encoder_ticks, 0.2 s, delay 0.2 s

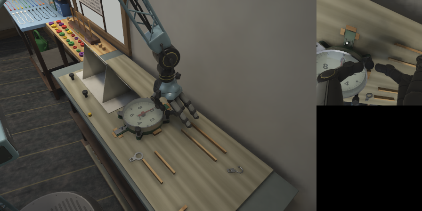R joints -3 48 -15 105 15 27 56, 708 -111 78, 2 -8 -100, 25 -97 8, 27, tips 0 -26 158, 30 124 157, 0 24 160, -30 125 157. Torso joints 632. Camera 268 -574 722, 46 56 -69, 78 -63 1
2010,2594,1881,3245,2217,2351,2684,27,0,-26,158,30,124,157,0,24,160,-30,125,157,632

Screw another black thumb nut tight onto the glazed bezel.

2012,2594,1881,3245,2217,2350,2682,18,0,-21,158,30,124,157,0,19,160,-30,125,157,632
